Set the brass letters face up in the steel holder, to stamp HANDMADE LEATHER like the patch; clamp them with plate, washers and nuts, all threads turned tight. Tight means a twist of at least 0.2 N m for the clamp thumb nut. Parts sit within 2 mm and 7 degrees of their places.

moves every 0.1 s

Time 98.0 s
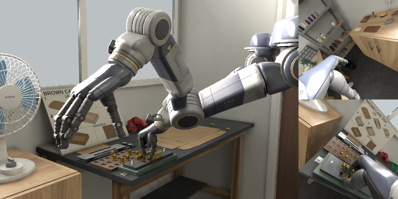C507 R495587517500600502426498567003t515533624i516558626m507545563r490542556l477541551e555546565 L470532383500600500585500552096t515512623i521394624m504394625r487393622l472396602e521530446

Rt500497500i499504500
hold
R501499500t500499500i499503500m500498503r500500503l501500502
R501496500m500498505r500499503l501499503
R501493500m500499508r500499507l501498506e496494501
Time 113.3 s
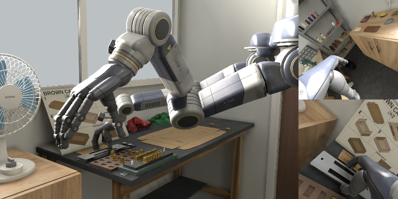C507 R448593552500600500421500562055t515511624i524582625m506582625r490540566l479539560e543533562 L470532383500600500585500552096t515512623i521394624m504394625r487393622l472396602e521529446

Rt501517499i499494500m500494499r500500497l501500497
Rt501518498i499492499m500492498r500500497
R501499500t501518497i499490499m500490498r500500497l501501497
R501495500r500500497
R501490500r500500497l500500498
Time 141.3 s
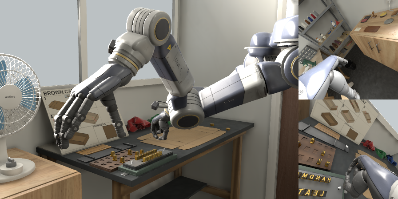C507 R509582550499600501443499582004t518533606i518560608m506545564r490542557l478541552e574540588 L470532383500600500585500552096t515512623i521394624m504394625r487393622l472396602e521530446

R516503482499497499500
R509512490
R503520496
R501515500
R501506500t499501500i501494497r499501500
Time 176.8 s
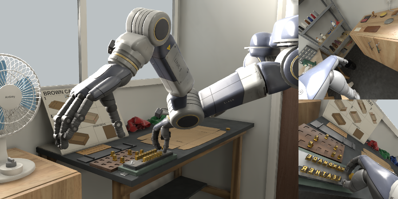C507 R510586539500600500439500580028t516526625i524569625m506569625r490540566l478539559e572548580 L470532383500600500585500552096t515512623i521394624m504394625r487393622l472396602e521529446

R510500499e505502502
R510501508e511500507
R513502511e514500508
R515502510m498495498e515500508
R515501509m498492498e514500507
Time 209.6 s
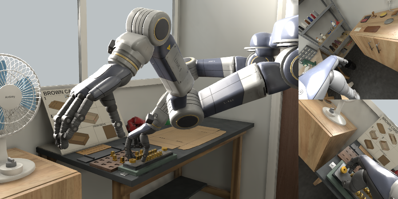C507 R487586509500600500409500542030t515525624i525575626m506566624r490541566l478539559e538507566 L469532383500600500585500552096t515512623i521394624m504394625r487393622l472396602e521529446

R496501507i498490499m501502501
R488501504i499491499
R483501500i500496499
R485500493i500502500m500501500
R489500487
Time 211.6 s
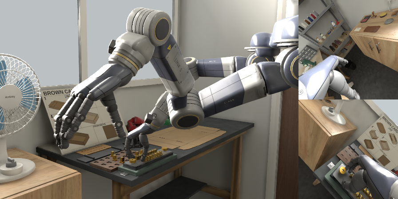C507 R485586511500600500409500542028t515525624i524567625m506568625r490541566l478539559e538507567 L470532383500600500585500552096t515512623i521394624m504394625r487393622l472396602e521529446

R483501499m500502500
R484500493i500502501e493500487
R489500487e492498485
R494500482
R497500479t504505500i500501500
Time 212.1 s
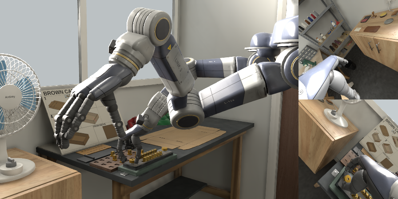C507 R479586504500600500409500542031t514522624i524568625m506569625r490541566l478539559e535508561 L470532383500600500585500552096t515512623i521394624m504394625r487393622l472396602e521530446

R505500482t504506500i500501500
R515501486t501502500
R515500495
R508500506t499499500
R504501513e504494511
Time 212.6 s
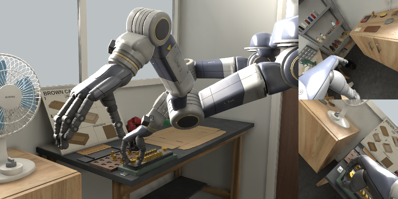C507 R483586500500600500409500541030t515525624i524569625m507572626r490541566l478539559e534509559 L470532383500600500585500552096t515512623i521394624m504394625r487393622l472396602e521530446

R506502516m499497500
R508502514m498494499
hold
Rm499491498
Rm500491498
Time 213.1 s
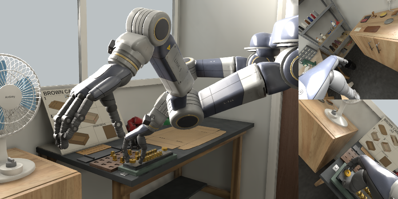C507 R484586505500600500409500542032t515525624i524571626m506573626r490541566l478539559e536508562 L469532383500600500585500552096t515512623i521394624m504394625r487393622l472396602e521530446

Ri499496499m500491497
Rm500490497
Ri499495499m500490497
R505501503m500490497
R508500507
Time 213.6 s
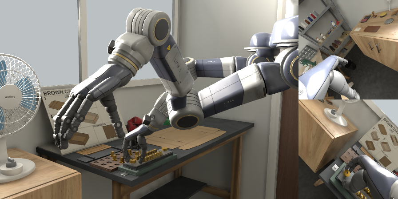C507 R484586506500600500409500542030t515525624i524572626m506568625r490541566l478539559e536508563 L469532383500600500585500552096t515512623i521394624m504394625r487393622l472396602e521530446

R510501509i499494499
R512501509
R507501508i499490499m500502501
R497501507i499489498m500506502
R488501503i499491498m500506502
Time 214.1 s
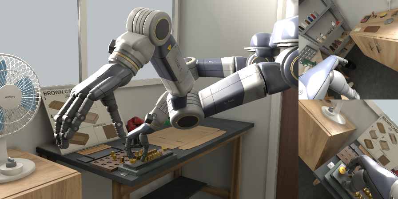C507 R485586511500600500409500542026t515525624i523565625m506566625r490541566l478539559e538507567 L470532383500600500585500552096t515512623i521394624m504394625r487393622l472396602e521530446

R483501499m500504501e496498493
R484501493i500503501e493499487
R489500487i501505501e493502486
R494500481t503502500i501505501e492503483
R497500479t506505500e492502482
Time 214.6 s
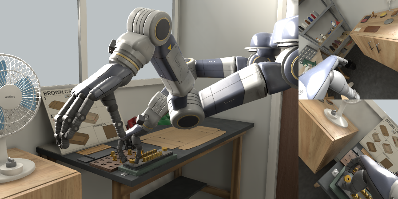C507 R479586504500600500409500542031t514522625i524568625m506569625r490541566l478539559e535508561 L470532383500600500585500552096t515512623i521394624m504394625r487393622l472396602e521530446

R504500482t505506499e495501488
R514501486t501502500e497502492
R515501495t499500500
R508501507
R505501513t499499500
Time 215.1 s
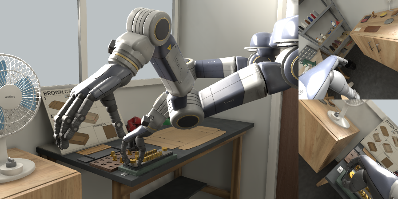C507 R483586500500600500409500541030t515525624i524568625m507572626r490541566l478539559e534509558 L470532383500600500585500552096t515512623i521394624m504394625r487393622l472396602e521529446

R507501516
R509501517m499495498e505495512
R509501515m499492498
R510501512m499492498
R511502510i498495499
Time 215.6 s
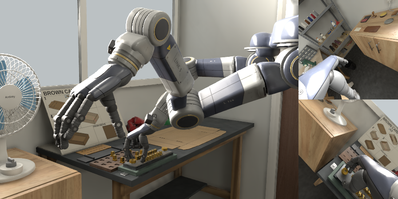C507 R486586508500600500409500542031t515525624i525575626m506567625r490541566l478539559e537507565 L469532383500600500585500552096t515512623i521394624m504394625r487393622l472396602e521529446

R506502509i498492499m500501500
R496501508i498491499
R488500504i499492499
R483500499i500497499
R484501493i500501500e494499489
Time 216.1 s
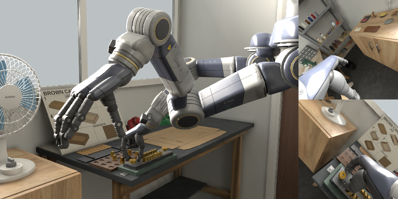C507 R481586510500600500409500542028t514524624i523566625m506568625r490541566l478539559e537508566 L470532383500600500585500552096t515512623i521394624m504394625r487393622l472396602e521529446

R489501487i500503500e492498485
R494500482
R497499479t505505499
R504500481t504506499
R514501486t501502500
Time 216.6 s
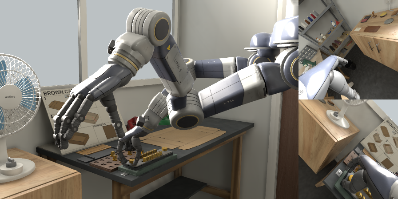C507 R480586500500600500409500542028t516525624i523569625m506568625r490541566l478539559e534508558 L469532383500600500585500552096t515512623i521394624m504394625r487393622l472396602e521530446

R515500495
R508501506t499499500
R505501513
R507502516e505496512
R509502517e506495514
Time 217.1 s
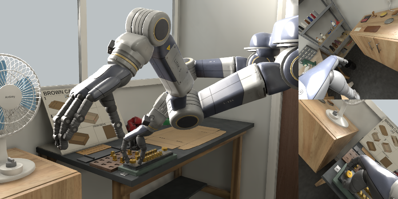C507 R484586504500600500409500541032t515525624i523569625m507574626r490541566l478539559e535508561 L469532383500600500585500552096t515512623i521394624m504394625r487393622l472396602e521529446

R509501515m499493499e506496513
R510501513i500498500m499492498
R511501510m500495499
R506502508i499492499m500501500
R496502508i499491499
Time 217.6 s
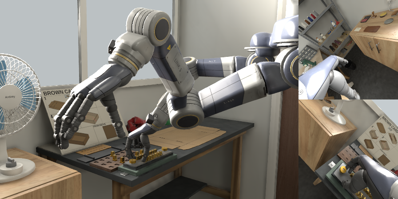C507 R486586510500600500409500542029t515525624i524571626m506567625r490541566l478539559e538507567 L470532383500600500585500552096t515512623i521394624m504394625r487393622l472396602e521529446

R488501505i499492499
R483500499
R485500492i500501500e493500487
R489501487i500503500e492498485
R493500482
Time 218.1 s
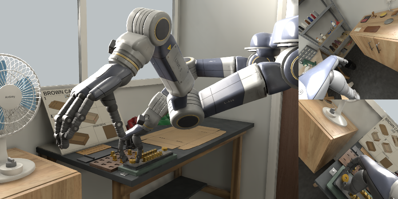C507 R480587507501600500409501542033t511520624i523568625m506569625r490541566l478539559e536507563 L470532383500600500585500552096t515512623i521394624m504394625r487393622l472396602e521530446

R497499479t505505500
R504500481t505506500
R514501486t501502500
R515500496t499500500
R508501506
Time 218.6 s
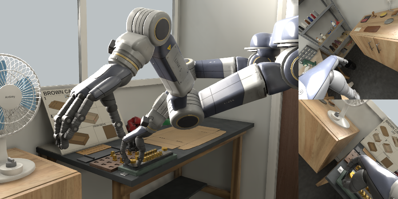C507 R483586500500600500409500541029t515525624i523569625m507571625r490541566l478539559e534509558 L470532383500600500585500552096t515512623i521394624m504394625r487393622l472396602e521530446

R505501513m500499500
R507502516e505496512
R509502517m499495499e505494512
R509501515m499493498
R510501513m499492498
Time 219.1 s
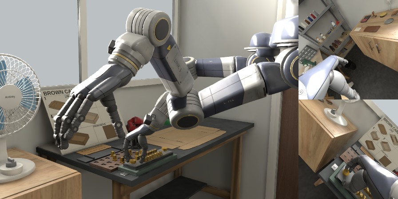C507 R485586507500600500409500542031t515525624i525574626m506569625r490541566l478539559e536507564 L469532383500600500585500552096t515512623i521394624m504394625r487393622l472396602e521530446

R511501510i499495500m499495499
R506502508i499492499m500500501
R496502507i499491499m500502501
R488501504i499492498
R483500500i499496499
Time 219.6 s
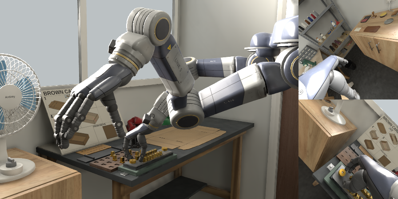C507 R483587510500600500409500542027t515525624i523566625m506568626r490541566l478539559e538507567 L470532383500600500585500552096t515512623i521394624m504394625r487393622l472396602e521530446

R484500493i500501500m500501500
R489500487i500503501e492500484
R494500481t503502500e492500483
R497500479t505505500e492501482
R504501481t505506500
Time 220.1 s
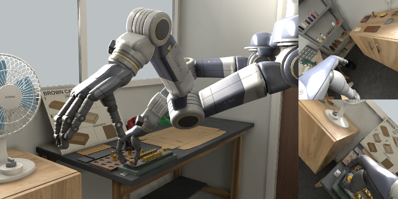C507 R479587502500600500409500542029t515524625i523568625m506569626r490541566l478539559e534508559 L470532383500600500585500552096t515512623i521394624m504394625r487393622l472396602e521529446

R514501486t501502500
R515500496
R508500507t499499500
R505501513
R507502516
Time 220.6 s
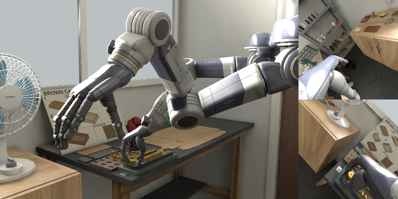C507 R483586502500600500409500541031t515525625i523568625m507574627r490541566l478539559e535508560 L469532383500600500585500552096t515512623i521394624m504394625r487393622l472396602e521529446

R508502513m499495498e504496510
Rm499492498
Ri500499500m499492498
Rm499491498
Ri500497499m500491497
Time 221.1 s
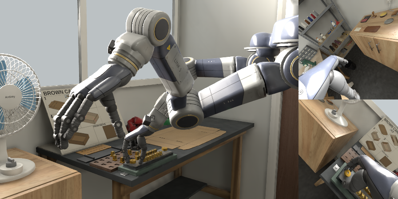C507 R484587505500600500409500542032t515525625i524571626m506572626r490541566l478539559e536507562 L469532383500600500585500552096t515512623i521394624m504394625r487393622l472396602e521529446

Rm500491497
Ri499496499m500490497
R505501502
R508500507m500490497
R511501510i499495499m500490497
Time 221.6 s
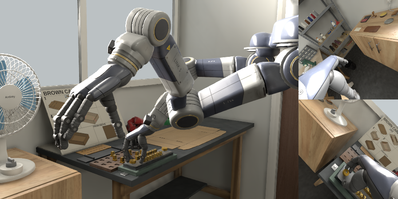C507 R485586507500600500409500542030t515525625i525574626m506566624r490541566l478539559e536507564 L469532383500600500585500552096t515512623i521394624m504394625r487393622l472396602e521529446

R512501509i499492499
R507501508m500501500
R497501507i498488498m500506502
R488501504m500507502e499496499
R483501499i499494499
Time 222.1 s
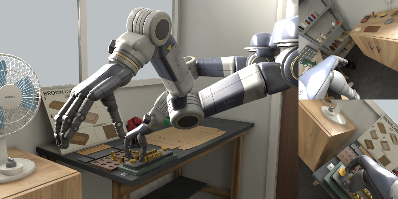C507 R483587510500600500409500542026t515525625i523564624m506568625r490541566l478539559e538507567 L470532383500600500585500552096t515512623i521394624m504394625r487393622l472396602e521530446

R484500493i500501501
R489501487i501505501
R494500482
R497500479t504505499i501503500
R504500481t503505499
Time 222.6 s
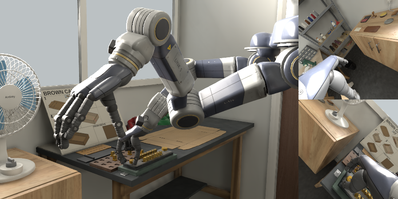C507 R479587502500600500409500542029t515524624i524568625m506569625r490541566l478539559e534508559 L470532383500600500585500552096t515512623i521394624m504394625r487393622l472396602e521530446

R515501485e497498493
R515500495t500500501
R508500507t500499500
R504501513
R506502517
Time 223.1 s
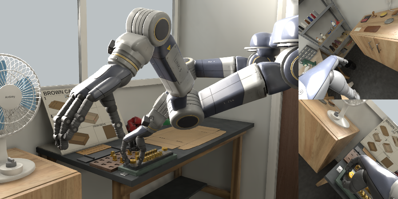C507 R483586501500600500409500541031t515525624i524568625m508573626r490541566l478539559e534508559 L469532383500600500585500552096t515512623i521394624m504394625r487393622l472396602e521529446

R509502518m498496499
R510501516
R510501513m498491498e505495511
R511502511
R506502510i497492499m500499500
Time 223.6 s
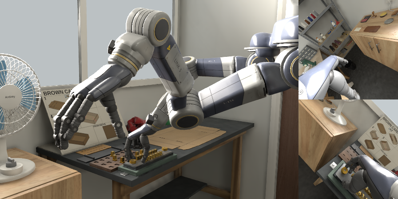C507 R487587509500600500409500541032t515525624i526577626m505566625r490541566l478539559e537507566 L469532383500600500585500552096t515512623i521394624m504394625r487393622l472396602e521530446

R497501509i497490499m501502501
R489501505i497490499
R483501499i499497499
R484500492i501501500
R489500487i501503501e493500486
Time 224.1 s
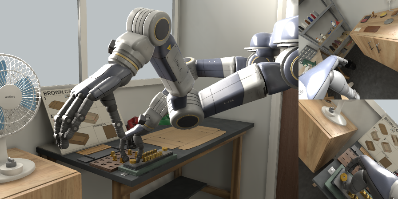C507 R480587509501600500409500542031t510521624i523567625m506568626r490541566l478539559e537508564 L470532383500600500585500552096t515512623i521394624m504394625r487393622l472396602e521530446

R494500482e492500483
R497500478t506506500i500501500e492501482
R504500481t504506500
R514500486t501502501
R515500496t499500500
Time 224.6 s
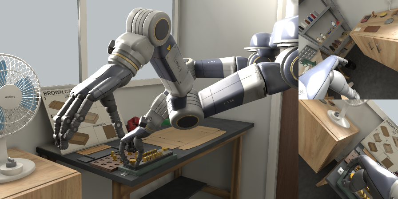C507 R483587499500600500409500542028t516526625i523568625m506568626r490541566l478539559e533508557 L470532383500600500585500552096t515512623i521394624m504394625r487393622l472396602e521530446

R508501506t499499500
R505502513
R507502516
R504502515m499497499e504495510
R497502513m498493498
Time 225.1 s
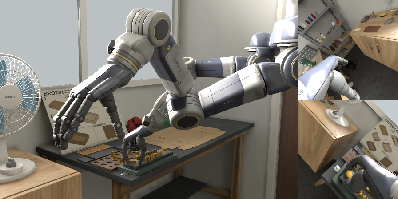C507 R483587504500600500409500541030t515525624i523568625m507573626r490541566l478539559e535507561 L469532383500600500585500552096t515512623i521394624m504394625r487393622l472396602e521529446

R494501507m498492497
hold
Rm500501500
hold
hold
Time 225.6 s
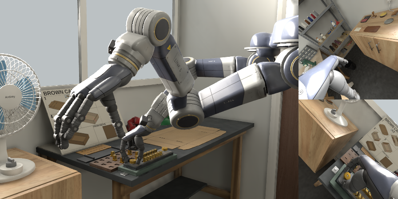C507 R482587506500600500409500542028t515525624i523568625m506568625r490541566l478539559e535507562 L470532383500600500585500552096t515512623i521394624m504394625r487393622l472396602e521530446

R505500499
R510500498
R511500501
R510501507m500498500
R511501510m500496500
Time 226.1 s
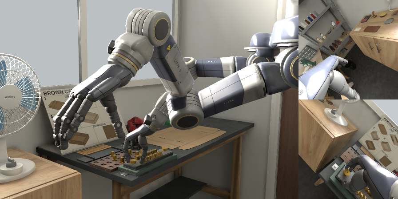C507 R485586506500600500409500541033t515525624i526574626m506571626r490541566l478539559e536507564 L469532383500600500585500552096t515512623i521394624m504394625r487393622l472396602e521530446

R512502511i499495499m500496499
R507502512i497491498m500497499
R497502510i497488498m500499500e502497504
R488501505i498489498m500501500e498496497
R483500499i499496500
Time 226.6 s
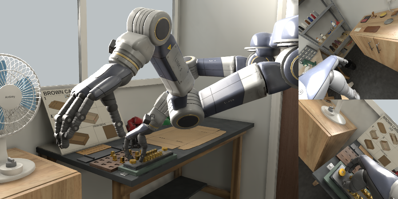C507 R483587511500600500409500542027t515525624i523565624m506568625r490541566l478539559e538506567 L470532383500600500585500552096t515512623i521394624m504394625r487393622l472396602e521529446

R484500492i500502501
R489500486i501504501
R494500482
R497500478t505505500
R504501481t504505499e494500486
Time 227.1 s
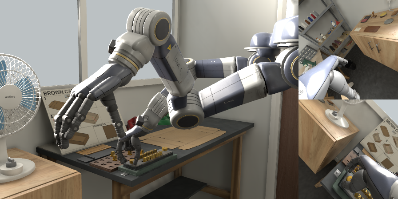C507 R479587502500600500409500542029t515525625i524569625m506569625r490541566l478539559e534508559 L470532383500600500585500552096t515512623i521394624m504394625r487393622l472396602e521530446

R515501486t501502500e497498493
R515500496t500499500
R508501507t499499500
R504501513
R506502517m499498500
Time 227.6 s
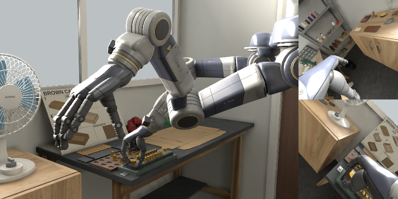C507 R484586500500600499408500540030t515525624i524569625m509571626r490541566l478539559e534508559 L469532382500600500585500552096t515512623i521394624m504394625r487393622l472396602e521529446

R504502518
R497502518
R495502513m496493498
R497501503m498494498
Rm500499500
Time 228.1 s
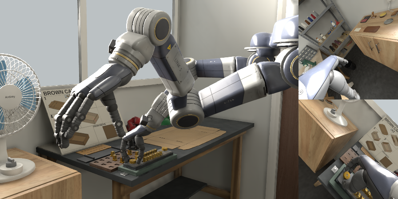C507 R482587506500600500409500542028t515525624i524569625m506567624r490541566l478539559e536508562 L470532383500600500586500552096t515512623i521394624m504394625r487393622l472396602e521529446

Rm501501501
Rm501502501
R501500501
hold
hold
hold
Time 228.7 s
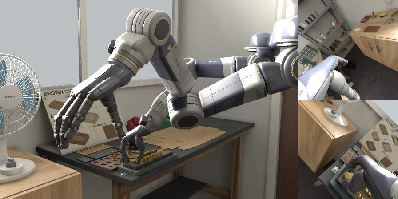C507 R482587506500600500409500542029t515525624i524569625m507569626r490541566l478539559e536508562 L470532383500600500585500552096t515512623i521394624m504394625r487393622l472396602e521529446

R500501501500478500500e507491515
R500501501500456500500e516484531
R502500502500451500500e518481532
R503501500500453500500e514479522 Le499501499
R501500500499467501500
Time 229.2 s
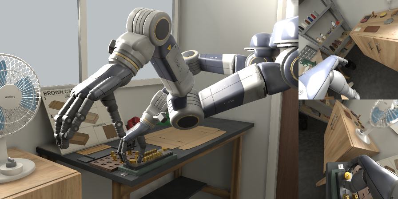C507 R482587506500600501405501469029t515525624i524569625m507569625r490541566l478539559e542500574 L470532383500600500585500552096t515512623i521394624m504394625r487393622l472396602e521530446

R500499500499486501500
R502500501
hold
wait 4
R501501499
hold
